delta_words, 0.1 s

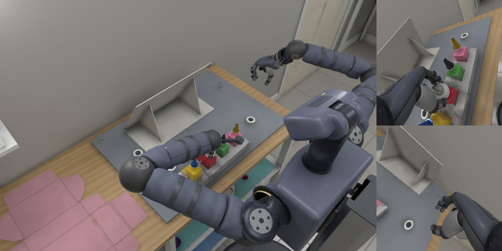R 320 872 1063, 0 100 0, -74 -1 67, 40, tips 14 19 124, 24 74 125, 6 74 125, -10 40 66, -21 39 59. L 91 995 765, 0 100 -1, 4 -1 -100, 33, tips 15 -23 124, 24 -71 125, 5 -70 125, -10 -40 59, -21 -40 53. Base. Camera 1985, 0 74 67, 100 -1 0

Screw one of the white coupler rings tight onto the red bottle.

R right 1 away 1 close 1t500500500i500500500m500500500r500500500l500500500 L up 1 away 1 cw 18 tipright 1 close 15t502473492i498516496m500512496r500499499l500499499 B500500500
